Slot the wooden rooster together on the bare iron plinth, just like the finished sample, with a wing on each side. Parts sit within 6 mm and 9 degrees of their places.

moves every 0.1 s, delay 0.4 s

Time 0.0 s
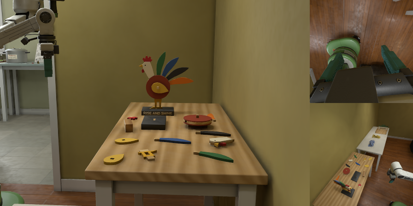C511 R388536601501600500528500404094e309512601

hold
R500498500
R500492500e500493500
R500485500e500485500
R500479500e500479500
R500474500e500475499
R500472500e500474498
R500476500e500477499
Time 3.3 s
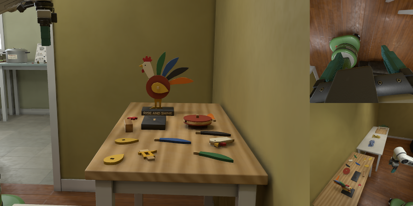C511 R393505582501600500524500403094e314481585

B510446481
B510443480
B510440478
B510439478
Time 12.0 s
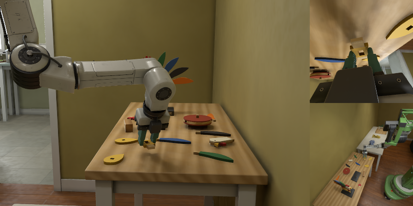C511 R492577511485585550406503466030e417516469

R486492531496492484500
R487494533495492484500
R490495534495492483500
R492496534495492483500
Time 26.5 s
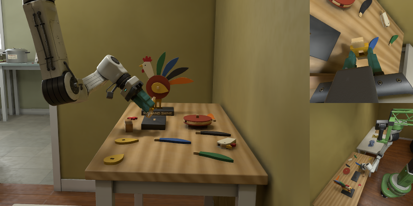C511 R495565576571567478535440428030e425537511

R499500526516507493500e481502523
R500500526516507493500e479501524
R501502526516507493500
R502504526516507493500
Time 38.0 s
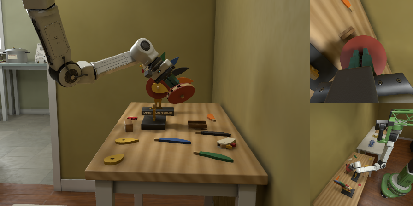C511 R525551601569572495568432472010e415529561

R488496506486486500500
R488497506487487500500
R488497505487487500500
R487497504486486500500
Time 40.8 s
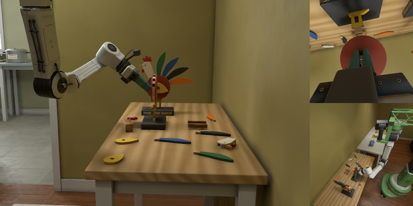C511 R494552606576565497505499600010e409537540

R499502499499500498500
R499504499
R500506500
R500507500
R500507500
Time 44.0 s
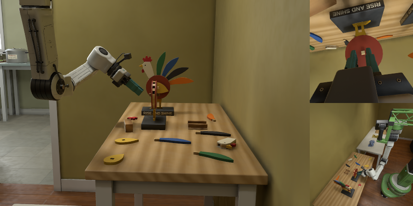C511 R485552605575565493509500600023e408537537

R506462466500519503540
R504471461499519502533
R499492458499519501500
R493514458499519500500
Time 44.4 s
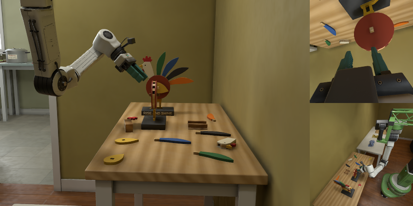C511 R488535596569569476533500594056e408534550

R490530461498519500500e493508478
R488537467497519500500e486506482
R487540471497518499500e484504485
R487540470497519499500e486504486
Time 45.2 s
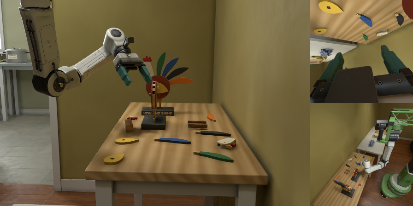C511 R484544565544568442578503563094e405536543

R487540471495518497500e477493520
R489540475495517497500e482491528
R492535483496512498500e490491526
R496527492498506499500e496494519
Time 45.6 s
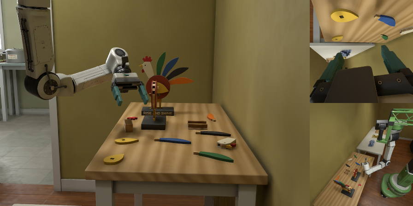C511 R478561551529563428592503539094e398536541

R498515498e499497510
hold
R500500500500500500500
hold
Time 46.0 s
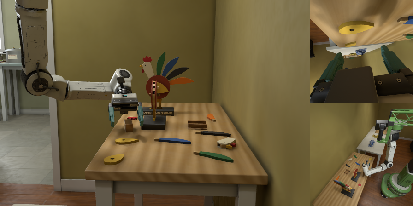C511 R474577542515557419598501519094e393533551

hold
R501509500500500499500
R501519500
R501519500
R500514500
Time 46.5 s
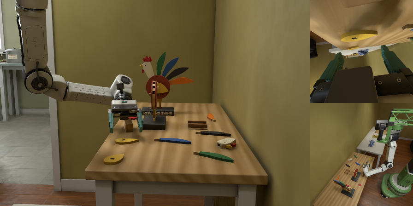C511 R474579542514557419598501518094e393533552

R500510500
R500506500
hold
hold
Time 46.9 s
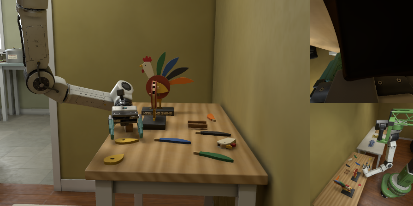C511 R474586542515557419598500518094e395533551

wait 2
R500500500501500500460
R500500500501500500460
R500500500500500500460
hold
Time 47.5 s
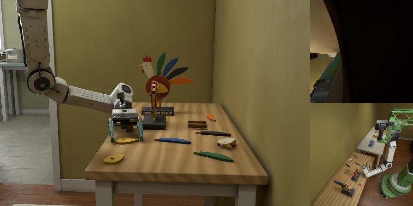C511 R474588542515557419598500518094e396533551

R500500500500500500460
R500500500500500500490
R500499500500500500490
R500494500500500500490
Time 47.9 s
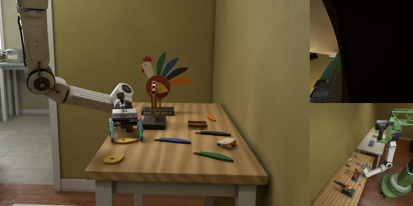C511 R475588542515557419598500518087e396533551

R499488500
R499483500
R500481500
R500487500
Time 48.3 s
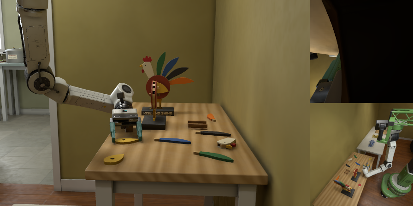C511 R475587542515557419598500518086e395533551

hold
hold
hold
hold
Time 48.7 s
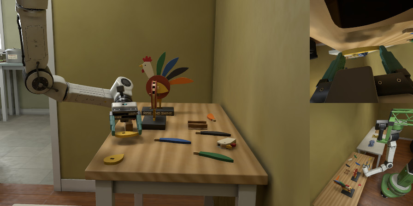C511 R474580542515558420598500518086e394533551

hold
R501495501504500498500e493496506
R501490502508501496500e486493512
R501489503512502494500e483493510
R502491503514502492500
R503492504516503492500
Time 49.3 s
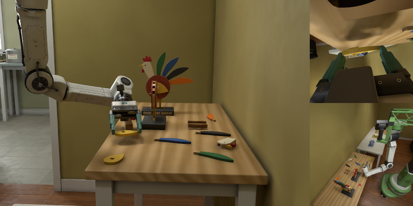C511 R475580542515559421598499518086e393532552

R502492506517503493500
R502492506517504494500
R502492506517504494500
R504492506517505494500
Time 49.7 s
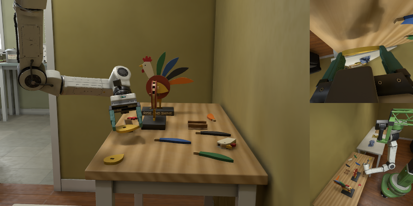C511 R475576544519572434598485513086e386530555

R503492507517505495500
R504492508517505495500
R504493509517505496500
R505496509517505497500
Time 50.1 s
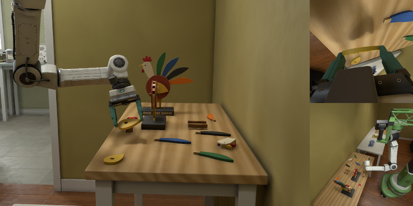C511 R476573546523585453597475501086e382527558

R506500510517505497500
R505504510517506498500
R504506510518506498500e503498506
R504508509518506499500e504498505
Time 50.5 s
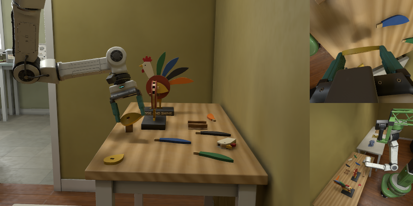C511 R478570550525593474595471487086e381524563

R503508508517506499500
R503509507517506500500
R502509506518505501500
R501509506518505502500
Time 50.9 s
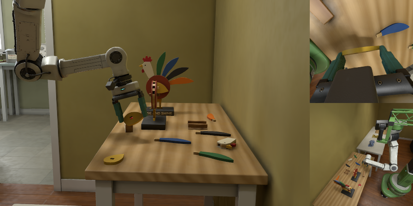C511 R480572554526596496592474471086e382523566

R501509506518506502500
R501509506517506502500
R501508505517505503500
R500508504517505504500
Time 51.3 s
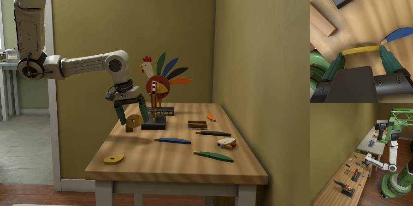C511 R481577557526595519589484458086e385522569

R500508504517505504500
R500509503514504503500e511504497
R500509502510502502500
R500506501505501502500
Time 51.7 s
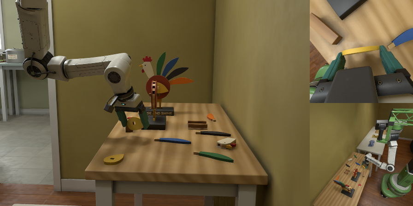C511 R482580559524588540586500449086e391522571

hold
R500500500500500500500
hold
R499500500
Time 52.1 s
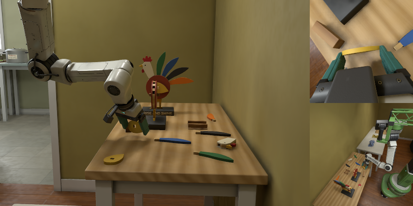C511 R482584560523582553583511446086e395524570

R499504500
R500508500
R500508499
R500505500500501499500
R500502500
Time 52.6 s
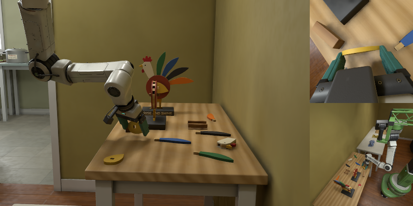C511 R482585561523582553583511446086e395524570

R500501501500500500500
hold
hold
R500501500500500500510
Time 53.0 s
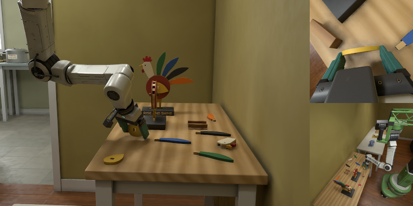C511 R482587560524581553583511445086e395524570

hold
hold
hold
hold
hold
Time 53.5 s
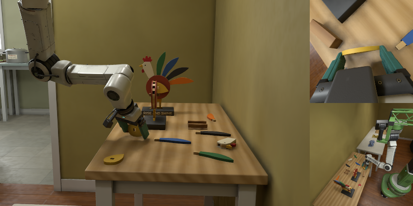C511 R482587560524581553583511445086e395524570

R501499501497499502500
R503499502491498507500
R503499503487498510500
R502499504485498511500
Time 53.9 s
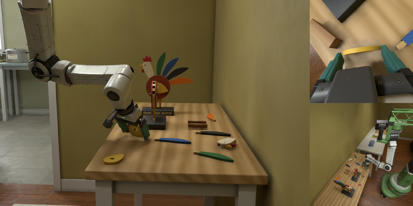C511 R482587560524581553583511445094e395524570

R502499504485497511500
R503500503485497511500
R503501504485498511500
R503502504486498510500
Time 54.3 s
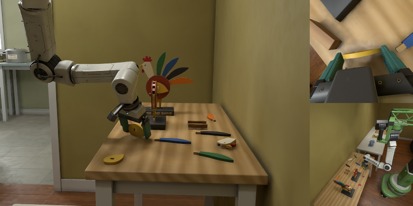C511 R483587562512591539583513446094e397525568

R502502503486497510500
R502503502485497511500
R501503502489498509500
R501501501495499504500
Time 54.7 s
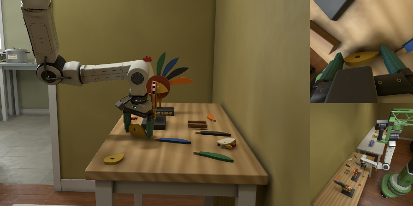C511 R484587563495598518583514446094e404527566

hold
hold
hold
hold
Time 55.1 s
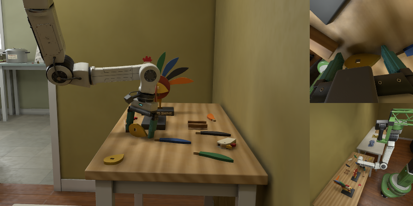C511 R485588564483599502583516446094e411527566

hold
R500499499499501499500
R500499499499502498500
R500499499
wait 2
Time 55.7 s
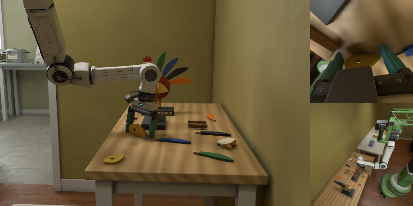C511 R485588564484599502583515446094e411527566

hold
R500499500500500500460
R500499500500500500460
R500500500500500500460
hold
R500500500500500500460
R500500500500500500490
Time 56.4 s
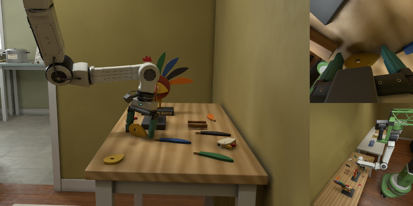C511 R485588564485599502582514445094e410527566

R500497500500500500490
R499491500500500500490
R500485500
R500481500
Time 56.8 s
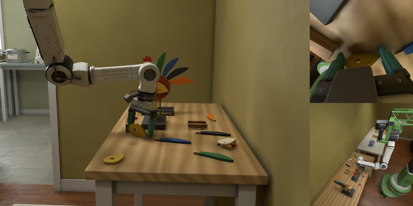C511 R485588564485599502582514445085e410527566

R500484500
hold
R500498500
hold
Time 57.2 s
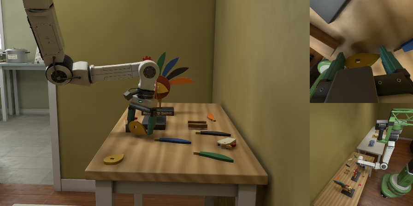C511 R485584564485599502582514445085e410526567

hold
hold
hold
R503489501500502500500
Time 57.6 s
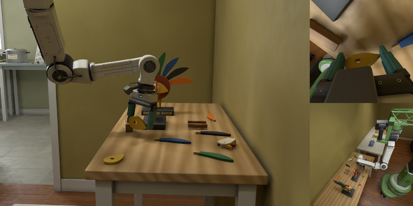C511 R485580564485599502582514445085e410526567

R508478502500505500500e509490515
R517475503500511499500e519479529
R526476504500515499500e529469537
R532479506500517499500e536464536
R535482508500518499500e537467527
R536485511500518499500e534473516
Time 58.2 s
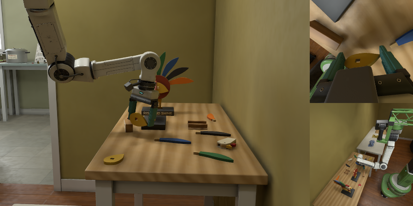C511 R487575564485599503579514441085e415521574

R534486514500518499500e530477510
R531486520501518499500
R528488525501517500500
R524490530501517500500
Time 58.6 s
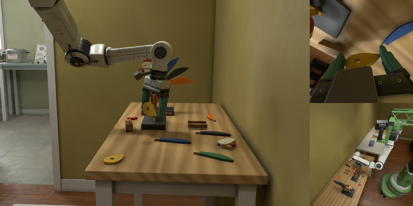C511 R501566567487599507561513422085e430508586

R518492534501518500500
R511494537501518500500
R504497539501518500500
R496500540502517500500e491487513
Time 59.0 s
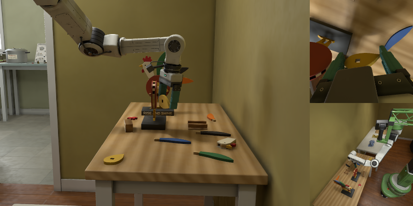C511 R514561577489599510539514409085e440498589

R490502537502517501500
R486503527502514501500
R484505516501510501500
R487504507
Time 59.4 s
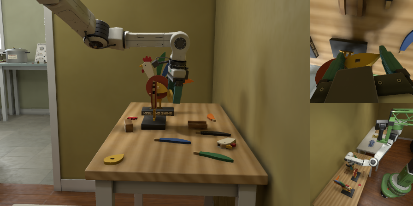C511 R518559593492599514514515402085e439492594

R492502503500502500500
R496501501
R498500500
hold
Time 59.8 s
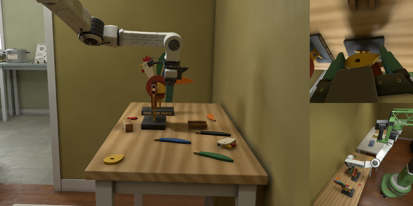C511 R512561603494598518495517402085e433491597

hold
R498499499
R496499499
R495499499501500500500
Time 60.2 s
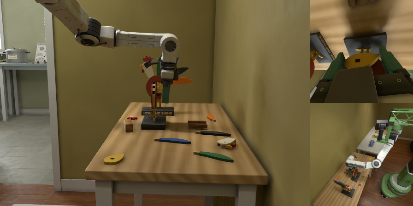C511 R510561603494598518494517402085e432492597

R495499500
hold
hold
R500500500
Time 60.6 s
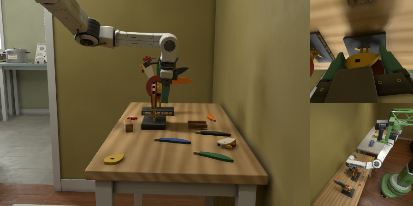C511 R509561603494598518494518402085e430492597

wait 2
R499500500
R497500500
R496500501
R497500501
R497500500
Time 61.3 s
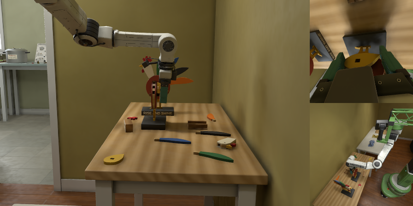C511 R508561603494598519494518402085e430492597

R496499499
R497499500
hold
hold
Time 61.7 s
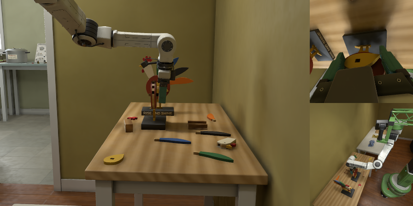C511 R507561603494598519494518402085e428492598

hold
hold
R498500500499500499500
R497500500499501498500
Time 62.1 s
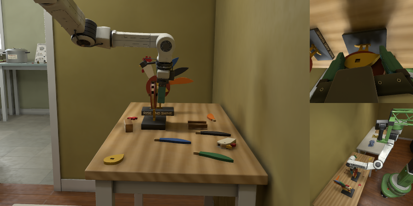C511 R506561603494598519494518402085e427492598

R496499500500501499500
R497500500
R498500500500499501500
hold
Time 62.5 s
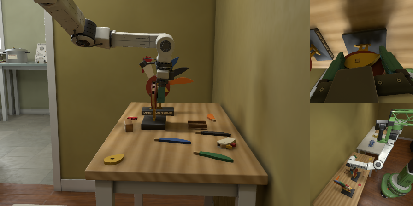C511 R506561603495598518494517402085e426493598

R500500500500500500500
hold
R500500500500500500510
hold
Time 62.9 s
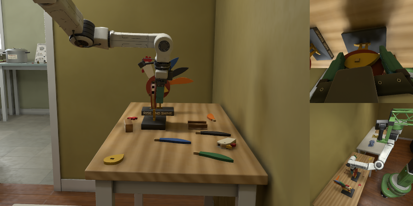C511 R505561603495598518495517402085e426493598

hold
hold
hold
hold
R500499500
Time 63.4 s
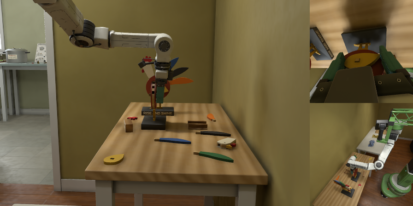C511 R505561603495598518494518402091e426493598

R502499500
R506498499
R511498499
R514498499
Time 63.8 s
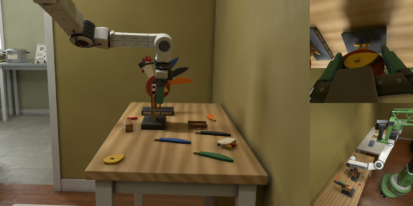C511 R505561603495598518494518402094e426493598

R509499499
hold
R500499500
hold
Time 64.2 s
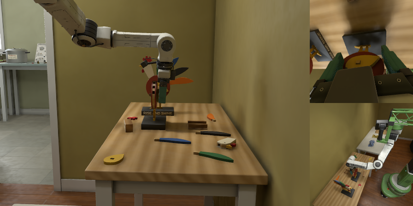C511 R509561603495598518494517402094e430492597

hold
hold
hold
hold
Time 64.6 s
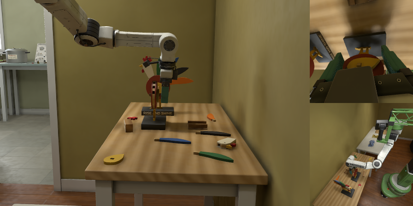C511 R510560603495598518494518402094e430492597

hold
R500500491501504500472
R501499481501509500500
R501499472501514500500e500499501
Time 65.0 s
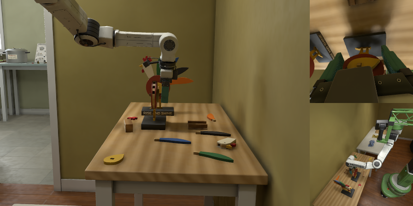C511 R510560603495598518494518402094e430492597

R501500467502517500500
R501501464502519500500
R502501463502519500500
R501501463502519501500
